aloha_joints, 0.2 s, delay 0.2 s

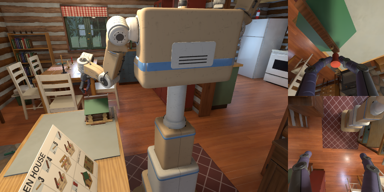R joints -3 146 20 118 -64 53 53, 284 -378 559, 0 0 -100, 0 100 0, 126, tips 0 -74 146, 0 74 147. L joints 27 7 45 90 -64 -109 -15, 398 505 231, 14 22 -97, -86 51 -1, 13, tips 0 14 145, 0 -16 146. Torso joints 762. Base. Camera -702 347 635, 89 -22 -40, -24 -97 -1
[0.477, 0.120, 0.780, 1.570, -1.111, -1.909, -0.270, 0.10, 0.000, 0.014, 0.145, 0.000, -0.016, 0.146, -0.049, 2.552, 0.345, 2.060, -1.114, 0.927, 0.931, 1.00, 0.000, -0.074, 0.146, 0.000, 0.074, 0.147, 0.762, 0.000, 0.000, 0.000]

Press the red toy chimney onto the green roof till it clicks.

[0.460, 0.082, 0.741, 1.606, -1.086, -1.929, -0.254, 0.00, 0.000, -0.007, 0.135, 0.000, 0.016, 0.129, -0.049, 2.552, 0.345, 2.057, -1.114, 0.928, 0.929, 1.00, 0.000, -0.074, 0.146, 0.000, 0.074, 0.147, 0.761, 0.000, 0.000, 0.000]
